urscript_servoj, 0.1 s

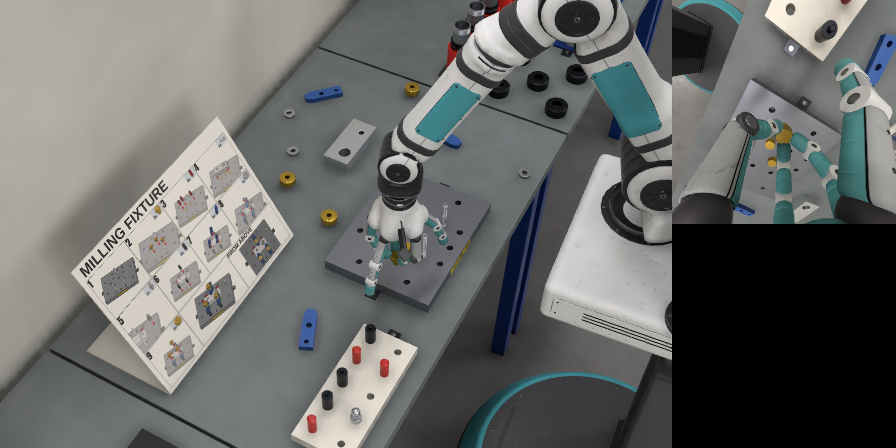R joints -17 24 128 1 28 41, 450 122 118, 0 1 -100, 91 -42 0, 16, tips 0 -15 145, 89 -29 145, 9 13 146, -10 13 145, -89 -29 145. Torso joints 772. Base. Camera 43 1153 1497, 30 -58 -76, -90 -43 -2
servoj([-0.2954, 0.4155, 2.2270, 0.0211, 0.4922, 0.7149])
rq_move(229)
set_thumb([0.000, -0.015, 0.145])
set_index([0.089, -0.029, 0.145])
set_middle([0.009, 0.013, 0.146])
set_ring([-0.010, 0.013, 0.145])
set_little([-0.089, -0.029, 0.145])
set_torso([0.772])
set_base([0.000, 0.000, 0.0000])

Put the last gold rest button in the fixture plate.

servoj([-0.1743, 0.4042, 2.2468, 0.0026, 0.4833, 0.6800])
rq_move(253)
set_thumb([0.000, 0.004, 0.132])
set_middle([-0.003, -0.004, 0.134])
set_ring([0.001, -0.002, 0.134])
set_base([0.000, 0.000, -0.0004])
